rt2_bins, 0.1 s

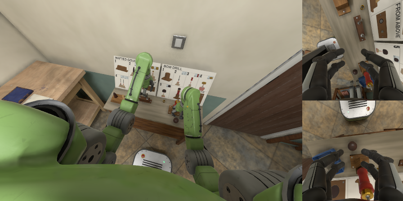R 441 -111 124, 0 0 -100, 11 99 0, 42, tips 18 -29 147, 18 29 147, -18 29 147, -18 -29 147. L 507 151 236, 0 1 -100, 94 -35 0, 40, tips 18 28 147, 18 -28 147, -18 -28 147, -18 28 147. Base. Camera 100 17 807, 51 13 -85, 24 -97 0

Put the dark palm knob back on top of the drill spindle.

0 128 128 118 128 128 128 169 128 128 128 128 128 128 128 128 128 128 128 128 128 128 128 128 128 128 175 128 128 128 128 128 128 128 128 128 128 128 128 128 128 128
